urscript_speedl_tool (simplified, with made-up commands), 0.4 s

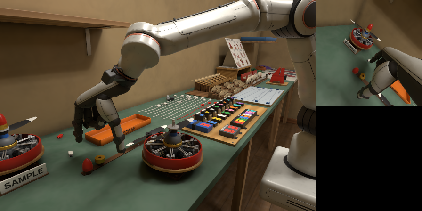R -164 265 514, 1 100 0, -92 1 40, 86, tips 22 -7 177, 22 139 178, 9 62 105, -14 57 94, -30 55 84. Base. Camera 334, 0 29 96, 100 -1 0

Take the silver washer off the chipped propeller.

speedl(in_tool([-0.057, -0.099, -0.149, 0.00, 0.00, 0.00]), a=5)
rq_move(148)
set_thumb([0.000, 0.038, 0.000])
set_index([0.000, -0.041, 0.001])
set_middle([0.000, 0.000, 0.000])
set_ring([0.000, 0.000, 0.000])
set_little([0.000, 0.000, 0.000])
set_base([0.000, 0.000, 0.000])
